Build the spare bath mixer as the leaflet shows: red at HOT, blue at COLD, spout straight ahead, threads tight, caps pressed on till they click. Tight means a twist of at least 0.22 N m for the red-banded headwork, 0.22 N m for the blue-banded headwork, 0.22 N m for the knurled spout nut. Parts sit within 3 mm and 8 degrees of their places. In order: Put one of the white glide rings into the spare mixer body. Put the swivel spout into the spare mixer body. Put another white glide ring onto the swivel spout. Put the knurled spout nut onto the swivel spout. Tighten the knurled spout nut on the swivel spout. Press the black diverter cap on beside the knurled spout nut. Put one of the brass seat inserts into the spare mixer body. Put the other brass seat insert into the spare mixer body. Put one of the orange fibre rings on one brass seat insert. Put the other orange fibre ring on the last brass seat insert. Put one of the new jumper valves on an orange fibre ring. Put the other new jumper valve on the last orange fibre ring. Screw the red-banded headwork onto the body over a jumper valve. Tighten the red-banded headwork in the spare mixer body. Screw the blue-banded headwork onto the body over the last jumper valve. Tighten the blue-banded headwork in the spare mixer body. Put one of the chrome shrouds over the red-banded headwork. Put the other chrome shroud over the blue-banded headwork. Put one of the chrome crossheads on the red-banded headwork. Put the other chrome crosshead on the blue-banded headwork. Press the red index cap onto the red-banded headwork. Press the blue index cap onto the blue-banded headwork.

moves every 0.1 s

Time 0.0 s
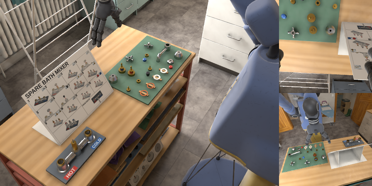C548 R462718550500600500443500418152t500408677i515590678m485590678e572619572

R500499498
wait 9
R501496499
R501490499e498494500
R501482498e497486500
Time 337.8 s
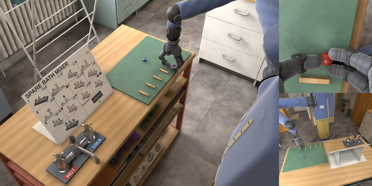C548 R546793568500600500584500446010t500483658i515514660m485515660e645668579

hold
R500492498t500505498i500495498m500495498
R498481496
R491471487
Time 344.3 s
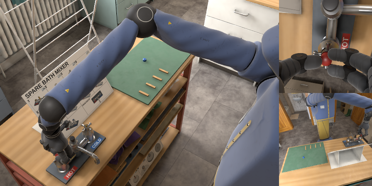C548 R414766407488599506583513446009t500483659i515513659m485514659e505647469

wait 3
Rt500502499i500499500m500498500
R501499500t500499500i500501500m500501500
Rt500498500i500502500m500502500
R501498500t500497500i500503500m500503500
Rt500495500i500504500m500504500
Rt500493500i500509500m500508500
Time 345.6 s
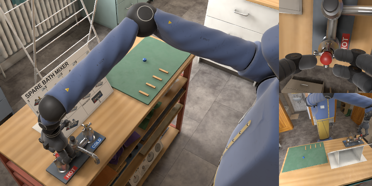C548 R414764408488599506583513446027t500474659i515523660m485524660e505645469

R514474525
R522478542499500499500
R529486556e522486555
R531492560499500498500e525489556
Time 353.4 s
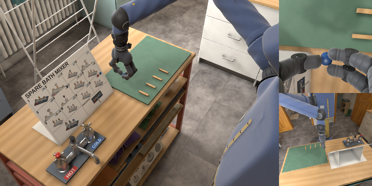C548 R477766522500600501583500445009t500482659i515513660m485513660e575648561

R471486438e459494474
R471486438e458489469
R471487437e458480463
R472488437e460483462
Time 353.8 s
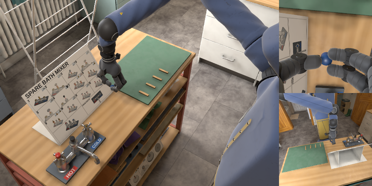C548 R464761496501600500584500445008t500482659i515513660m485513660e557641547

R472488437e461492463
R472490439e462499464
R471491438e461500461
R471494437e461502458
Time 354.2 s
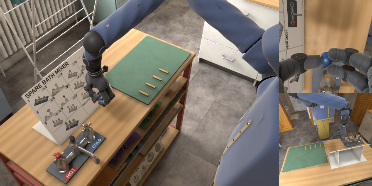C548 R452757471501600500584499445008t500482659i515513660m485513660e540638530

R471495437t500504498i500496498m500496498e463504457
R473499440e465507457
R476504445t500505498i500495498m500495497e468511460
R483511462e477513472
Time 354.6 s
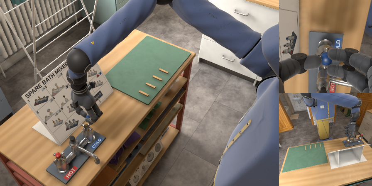C548 R440758447501600500584499445008t500482659i515513660m485513660e525640512

R491515480
R498510493
R500503498
hold
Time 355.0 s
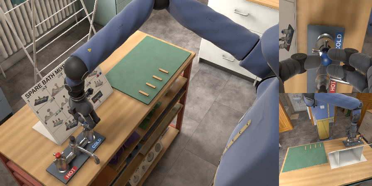C548 R439762444501600500584499445008t500482659i515513661m485513660e521643508

hold
R501499498501499501500
R501499499505499504500
R501499500509499506500
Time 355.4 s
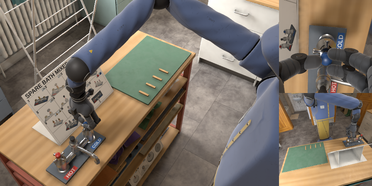C548 R439762444497600504584505446008t500482659i515513661m485513660e521642507

R501500499507500505500
R501501498
R501503498
R500504499
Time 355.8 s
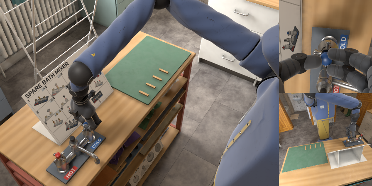C548 R439763445494599509584510446008t500482659i515513661m485513660e521641505

R500504499
R501503498
R501503498t500506497
R500504498
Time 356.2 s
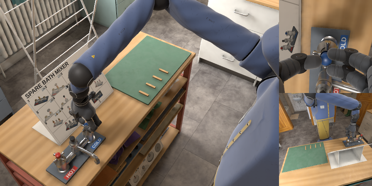C548 R439765444494599509584510446008t500482660i515512660m485513659e520642505

R500503499
R500503499
R500504499
R500505499
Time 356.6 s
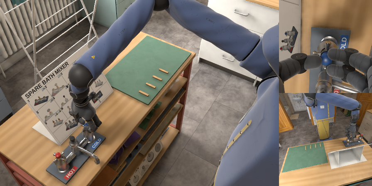C548 R439766445494599509584510446008t500482659i515513660m485513659e520643505

R500506498
R500508498
R500499499
hold
hold
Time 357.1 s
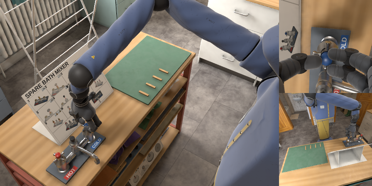C548 R439766445494599509584510446008t500483659i515513660m485513660e520643505

hold
hold
hold
Rt500504498i500496498m500496499
R500499498t500502499i500498499m500499499
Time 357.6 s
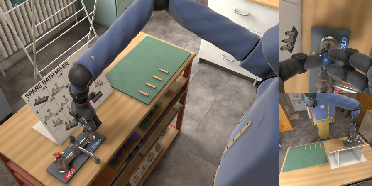C548 R439766445494599509584510446008t500483659i515513660m485513660e520643505

Rt500499500i500501500m500501500
Rt500498500i500502500m500502500
Rt500496500i500504500m500504500
R501498498t500495500i500505500m500505500
Rt500489501i500515500m500512500
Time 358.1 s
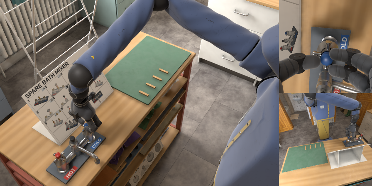C548 R439766444494599509584510446015t500479659i515516660m485517660e520643505

R501496499t500485501i500518500m500517500
R501488499i500514500
R501477499t500494500i500507500e504486497
R501465501e510467491
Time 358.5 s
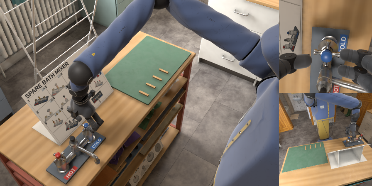C548 R439761445494599509584510446046t500465660i515533660m485533660e521639505

R504457505t500500499e515461493
R509455514e520467505
R515461524
R520472534500500499500
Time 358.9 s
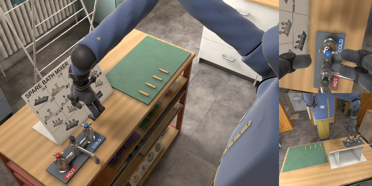C548 R443744450493599509584510446046t500465659i515534660m485534660e530625507

R522480539
R523486540
R522488537e527493528
R518491528e521494520
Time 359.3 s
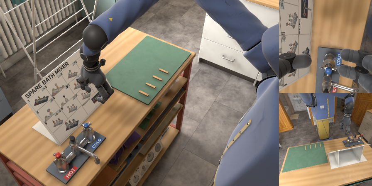C548 R452738467494599508584510446046t500465659i515534660m485534660e543620520

R513493518
R506495508
R502498502
hold
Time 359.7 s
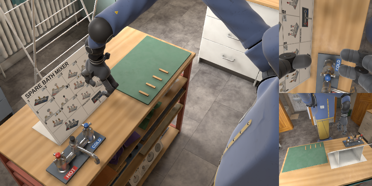C548 R455736472494599509584510446046t500465659i515534660m485534660e547619524

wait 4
R501499498
hold
hold
R501499499
hold
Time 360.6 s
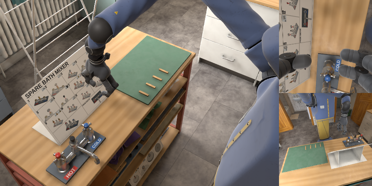C548 R455736473494599509584509446046t500465659i515534660m485534660e547619524

hold
hold
hold
hold
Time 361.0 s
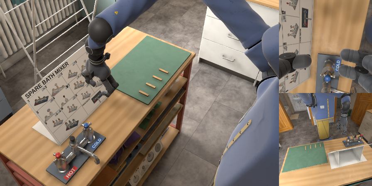C548 R456736473494599509584509446046t500465659i515534660m485534660e547619524

hold
hold
hold
hold
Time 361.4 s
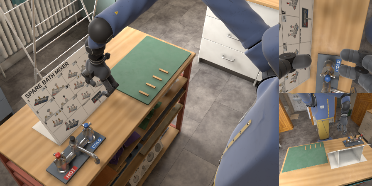C548 R456736473494599509584509446046t500465659i515534660m485534660e547619524

done
